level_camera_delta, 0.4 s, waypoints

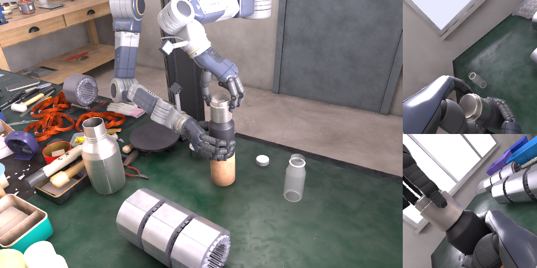R 54 498 738, 99 13 -11, -11 0 -99, 43, tips 16 19 123, 21 78 125, 4 76 124, -12 80 121, -27 86 109. L 29 392 738, 1 100 3, -90 0 44, 47, tips 15 -16 124, 23 -78 125, 6 -77 125, -10 -43 56, -22 -42 51. Camera 646, -3 55 84, 100 5 0

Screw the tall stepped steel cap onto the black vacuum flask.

R499500500500500500485t499527494i499484498m500494498r500496500l501494501 L500501500501520500485t501479496i499512498m500510498r500500500l500500500
